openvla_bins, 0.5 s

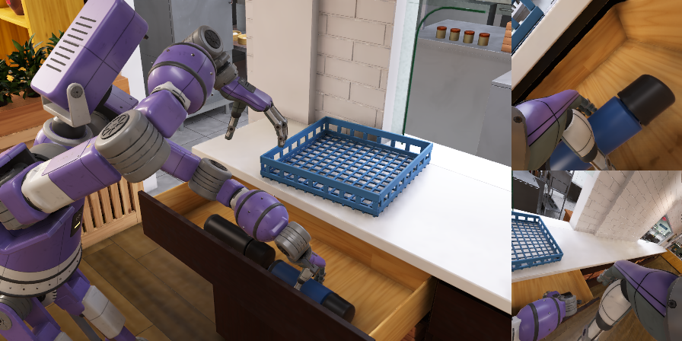R -1 -75 1090, 2 88 48, 98 7 -16, 96, tips 15 -12 123, 21 106 124, 4 106 125, -13 107 122. L 140 320 1367, -17 86 47, -71 22 -67, 96, tips 15 10 123, 21 -103 125, 4 -104 125, -13 -105 122. Camera 991, -2 -88 -48

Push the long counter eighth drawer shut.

128 128 128 128 128 128 255 128 128 128 128 128 128 128 128 128 128 128 128 139 70 71 128 143 112 255 128 128 128 128 128 128 128 129 128 128 128 128
